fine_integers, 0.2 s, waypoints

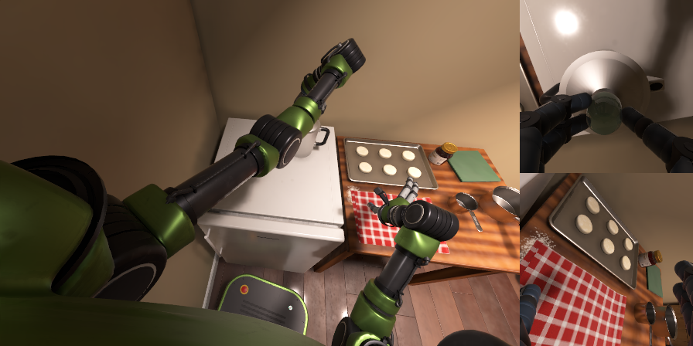R 541 -292 968, 84 -19 -51, 36 -52 78, 126, tips 0 -75 146, 12 74 147, -12 74 147. L 746 48 1054, 0 0 -100, 9 100 0, 27, tips 0 22 145, 12 -22 147, -12 -22 147. Base. Camera 101 21 1577, 52 18 -83, 32 -95 0
54147,-29160,96777,20598,10104,10213,12610,0,-7486,14559,1152,7366,14673,-1151,7366,14673,74638,4777,105366,-1447,-31371,-51,2723,0,2195,14524,1152,-2243,14661,-1151,-2232,14651,0,0,0

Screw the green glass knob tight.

54148,-29136,96776,20585,10103,10214,12610,0,-7483,14560,1152,7360,14675,-1152,7360,14675,74671,4738,105193,-7772,-30424,-56,1154,0,1615,14344,1151,-1635,14515,-1151,-1734,14484,-19,-3,-1
